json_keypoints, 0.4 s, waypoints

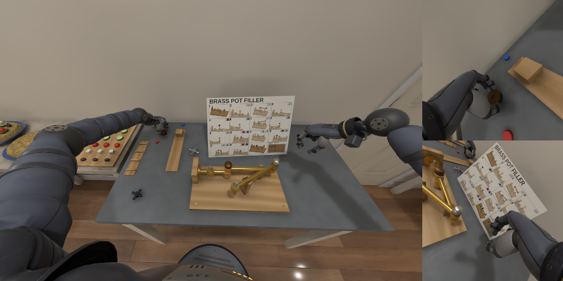R 540 -300 182, 0 0 -100, 71 70 0, 22, tips 15 29 124, 23 66 126, 7 65 125, -10 40 66, -22 39 60. L 697 400 17, 0 0 -100, -100 8 0, 32, tips 15 -24 124, 24 -71 125, 6 -72 125, -9 -40 61, -21 -40 55. Base. Camera 129 13 612, 67 11 -73, 16 -99 0
{"right": {"points": [540.1, -300.2, 302.3, 525.2, -315.1, 182.3, 554.9, -285.5, 182.3], "thumb": [15.0, 28.5, 124.2], "index": [23.4, 65.5, 125.6], "middle": [6.6, 65.2, 125.2], "ring": [-9.7, 40.0, 65.8], "little": [-21.7, 39.1, 59.6]}, "left": {"points": [697.0, 400.5, 136.9, 671.3, 402.1, 16.9, 723.3, 397.9, 17.0], "thumb": [15.3, -24.2, 123.9], "index": [23.6, -71.0, 125.4], "middle": [5.8, -71.7, 125.2], "ring": [-9.5, -40.2, 61.0], "little": [-21.0, -39.8, 55.5]}, "base": [0.0, 0.0, 0.000]}

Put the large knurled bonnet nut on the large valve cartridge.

{"right": {"points": [540.0, -300.1, 302.3, 525.1, -315.0, 182.3, 554.9, -285.5, 182.3], "thumb": [14.9, 28.1, 124.2], "index": [23.4, 65.8, 125.6], "middle": [6.8, 65.7, 125.5], "ring": [-9.7, 39.9, 65.8], "little": [-21.5, 39.2, 59.6]}, "left": {"points": [695.4, 399.2, 150.0, 677.2, 400.3, 30.0, 714.2, 397.2, 30.1], "thumb": [16.3, -36.3, 121.2], "index": [22.6, -63.9, 124.0], "middle": [5.8, -65.8, 123.2], "ring": [-9.5, -40.2, 57.7], "little": [-21.1, -40.7, 53.1]}}
